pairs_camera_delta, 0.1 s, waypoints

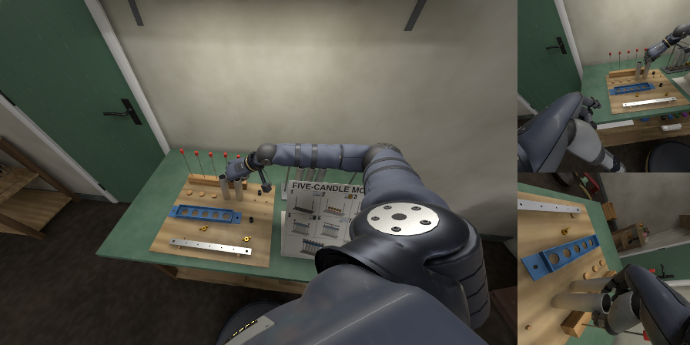R -89 31 710, -8 31 95, -98 14 -13, 16, tips 15 24 124, 15 67 125, 7 44 71, -10 40 63, -21 39 57. L -480 234 270, 49 56 66, 9 73 -68, 72, tips 15 12 123, 16 -105 124, 6 -43 74, -10 -40 66, -22 -39 60. Base. Head -35 47. Camera 689, 0 -68 -73

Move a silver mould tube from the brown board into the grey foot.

R: position x=+8 y=-22 z=-25 rotation rx=+0.0 ry=+0.0 rz=+0.0 grip=-15 thumb thumb_x=+2 thumb_y=+22 thumb_z=-6 index index_x=+4 index_y=-20 index_z=-6 middle middle_x=+0 middle_y=+0 middle_z=-4 ring ring_x=+0 ring_y=+0 ring_z=-4 little little_x=+1 little_y=+1 little_z=-2 | L: position x=+0 y=+0 z=+0 rotation rx=-0.1 ry=-0.5 rz=-0.1 grip=-1 thumb thumb_x=+0 thumb_y=+0 thumb_z=+0 index index_x=+0 index_y=+0 index_z=+0 middle middle_x=+0 middle_y=+0 middle_z=+0 ring ring_x=+0 ring_y=+0 ring_z=+0 little little_x=+0 little_y=+0 little_z=+0 | base forward=+0 left=+0 turn_left=-0.1 | head pan=+0.6 tilt=+0.0
